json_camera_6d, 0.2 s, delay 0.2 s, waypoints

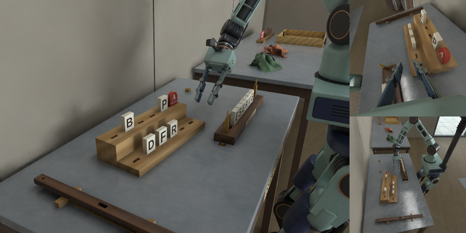R 105 -67 1054, -38 88 -28, -86 -22 47, 36. Base. Camera 1292, 1 -91 -41
{"arm": {"position": [0.105, -0.067, 1.054], "rotation": [-0.349, -0.416, -0.840, -0.858, -0.219, 0.465], "gripper": 0.036}, "base": [0.000, 0.000, 0.000]}

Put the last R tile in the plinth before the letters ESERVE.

{"arm": {"position": [0.068, -0.054, 1.024], "rotation": [-0.356, -0.416, -0.837, -0.848, -0.232, 0.476], "gripper": 0.036}, "base": [0.000, 0.000, 0.000]}
